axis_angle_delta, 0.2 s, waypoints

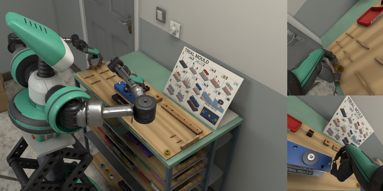R 469 -81 135, -3 -10 -99, 96 -26 0, 3, tips 17 33 107, 18 59 108, 7 45 64, -10 42 57, -22 42 52. L 504 416 53, 0 0 -100, -100 10 0, 37, tips 15 -21 125, 24 -73 125, 6 -73 125, -10 -40 66, -21 -39 59. Base. Camera -306 -1141 1121, 49 63 -61, 79 -61 0

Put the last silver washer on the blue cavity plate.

right position: 0.0 0.0 0.0; rotation: -0.53 -0.61 0.59 0.2; gripper: 0.0; thumb: 0.1 0.3 -0.2; index: 0.1 -0.5 -0.3; middle: 0.0 0.0 0.1; ring: 0.0 0.0 0.0; little: 0.0 0.0 0.0
left position: 0.0 0.0 0.0; gripper: 3.8; thumb: 0.0 0.0 0.0; index: 0.0 0.0 0.0; middle: 0.0 0.0 0.0; ring: 0.0 0.0 0.0; little: -0.1 0.0 0.0
base: 0.0 0.0 0.0
